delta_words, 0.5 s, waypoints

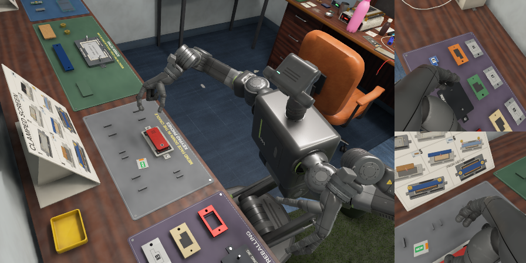R -86 729 781, -3 73 -68, -96 16 22, 55, tips 15 13 124, 24 83 126, 6 83 125, -10 40 66, -22 40 59. L 291 640 313, -77 63 13, -20 -42 88, 96, tips 15 12 123, 21 -106 124, 4 -106 125, -13 -107 122, -28 -104 102. Base. Camera 1746, 8 73 68, 99 -11 0

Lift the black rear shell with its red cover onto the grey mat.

R right 14 down 47 near 14 tipaway 21 ccw 24 tipleft 8 open 5t500497500i500501500m500501500r500500501l501500501 L right 0 tipaway 0 B500500500
